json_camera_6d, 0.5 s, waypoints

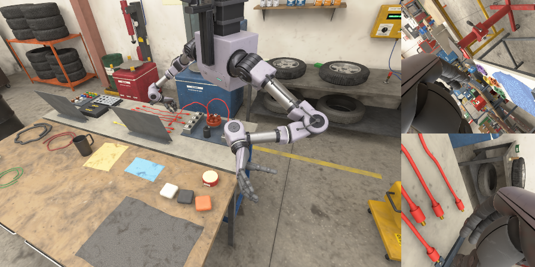R -222 -188 1742, 57 80 16, 42 -46 78, 23, tips 15 28 124, 22 66 126, 5 66 126, -11 40 66, -27 38 59. L 210 170 691, 76 49 -43, 64 -70 32, 96, tips 15 12 123, 26 -105 124, 5 -106 125, -16 -106 122, -40 -102 103. Base. Camera 1019, -8 -79 -61
{"right": {"position": [-0.222, -0.188, 1.742], "rotation": [-0.704, 0.382, 0.599, 0.418, -0.460, 0.784], "gripper": 0.023, "thumb": [0.015, 0.028, 0.124], "index": [0.022, 0.066, 0.126], "middle": [0.005, 0.066, 0.126], "ring": [-0.011, 0.040, 0.066], "little": [-0.027, 0.038, 0.059]}, "left": {"position": [0.210, 0.170, 0.691], "rotation": [0.147, 0.520, 0.841, 0.636, -0.701, 0.322], "gripper": 0.096, "thumb": [0.015, 0.012, 0.123], "index": [0.026, -0.105, 0.124], "middle": [0.005, -0.106, 0.125], "ring": [-0.016, -0.106, 0.122], "little": [-0.040, -0.102, 0.103]}, "base": [0.000, 0.000, 0.000]}

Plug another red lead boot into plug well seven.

{"right": {"position": [-0.258, -0.159, 1.719], "rotation": [-0.812, 0.364, 0.457, 0.220, -0.535, 0.816], "gripper": 0.023, "thumb": [0.015, 0.028, 0.124], "index": [0.023, 0.067, 0.126], "middle": [0.005, 0.066, 0.126], "ring": [-0.011, 0.040, 0.066], "little": [-0.027, 0.038, 0.059]}, "left": {"position": [0.210, 0.170, 0.691], "rotation": [0.146, 0.520, 0.842, 0.636, -0.701, 0.322], "gripper": 0.096, "thumb": [0.015, 0.012, 0.123], "index": [0.026, -0.105, 0.124], "middle": [0.005, -0.106, 0.125], "ring": [-0.016, -0.106, 0.122], "little": [-0.040, -0.102, 0.103]}, "base": [0.000, 0.000, 0.000]}
